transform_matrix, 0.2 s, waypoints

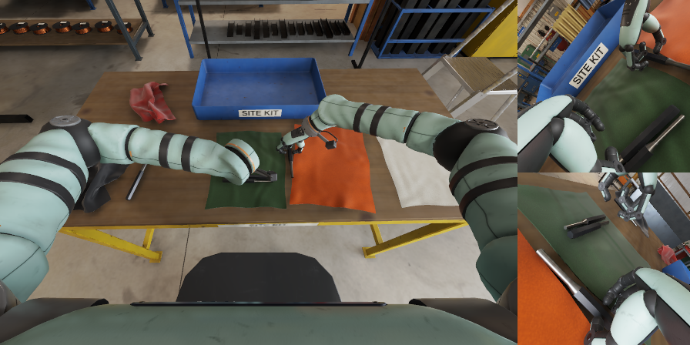R 513 -106 1, 0 0 -100, 0 100 0, 10, tips 14 24 90, 15 56 91, 6 36 63. L 416 35 56, 0 3 -100, -100 2 0, 14, tips 14 -21 91, 15 -58 91, 5 -36 62. Base. Head 0 55. Camera 99 -1 558, 52 0 -86, 0 -100 0
right matrix: -1.000 0.000 -0.003 0.513 0.000 1.000 0.003 -0.106 0.003 0.003 -1.000 0.001; gripper: 0.010; thumb: 0.014 0.024 0.090; index: 0.015 0.056 0.091; middle: 0.006 0.036 0.063
left matrix: -0.017 -1.000 -0.001 0.416 -0.999 0.017 0.033 0.035 -0.033 0.001 -0.999 0.056; gripper: 0.014; thumb: 0.014 -0.021 0.091; index: 0.015 -0.058 0.091; middle: 0.005 -0.036 0.062
base: 0.000 0.000 0.000
head: 0.000 0.959

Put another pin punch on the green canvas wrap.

right matrix: -1.000 -0.012 0.000 0.513 -0.012 1.000 0.004 -0.106 0.000 0.004 -1.000 0.002; middle: 0.006 0.037 0.062
left matrix: -0.182 -0.983 0.000 0.414 -0.983 0.182 0.020 0.083 -0.019 0.004 -1.000 0.069; index: 0.015 -0.059 0.091
